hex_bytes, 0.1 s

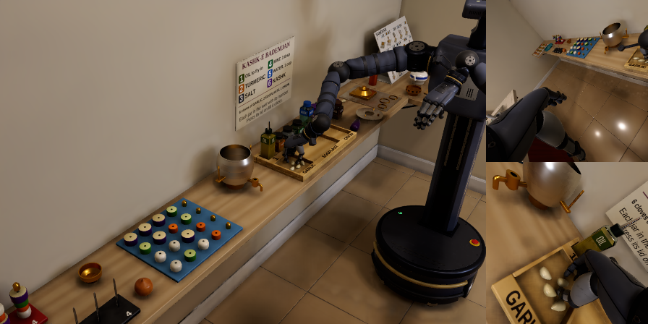R 220 1162 1857, 2 100 9, -97 0 25, 13, tips 15 27 124, 15 67 126, 7 43 70, -10 41 63, -22 40 56. L 647 825 1593, 0 100 0, 86 0 52, 96, tips 15 12 123, 21 -106 124, 4 -106 125, -13 -107 122, -28 -104 102. Base. Camera 1192, 1 53 85, 100 -1 0

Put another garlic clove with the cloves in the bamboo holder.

7CF80A778800800800D3F7FE7CF800801835801800800800800800800800800800800800800800800800000800800800800800800800800800800800800800800800800800800
